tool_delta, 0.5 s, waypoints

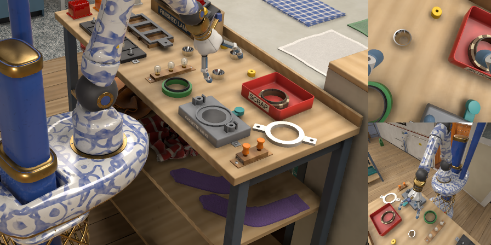R 158 967 1733, 39 84 39, 52 14 -84, 127, tips 0 -72 147, 62 36 147, -62 36 146. Base. Camera 1099, 3 57 82, 100 -5 0

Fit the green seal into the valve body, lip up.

R431439479488462533501t500499500i500500500m500500500 B500500500
